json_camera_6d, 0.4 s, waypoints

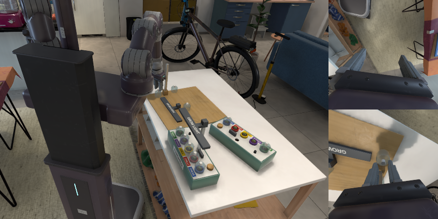R -36 -142 1446, 5 73 68, -77 -41 49, 28. L -687 -322 1245, -6 81 58, -97 -17 14, 94. Base. Camera 803, 6 -81 -58
{"right": {"position": [-0.036, -0.142, 1.446], "rotation": [-0.635, 0.551, -0.541, -0.771, -0.406, 0.491], "gripper": 0.028}, "left": {"position": [-0.687, -0.322, 1.245], "rotation": [-0.215, 0.558, -0.802, -0.975, -0.175, 0.140], "gripper": 0.094}, "base": [0.000, 0.000, 0.000]}

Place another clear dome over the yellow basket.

{"right": {"position": [-0.036, -0.133, 1.454], "rotation": [-0.635, 0.553, -0.539, -0.771, -0.407, 0.490], "gripper": 0.028}, "left": {"position": [-0.688, -0.322, 1.245], "rotation": [-0.215, 0.558, -0.801, -0.975, -0.175, 0.139], "gripper": 0.094}, "base": [0.000, 0.000, -0.001]}
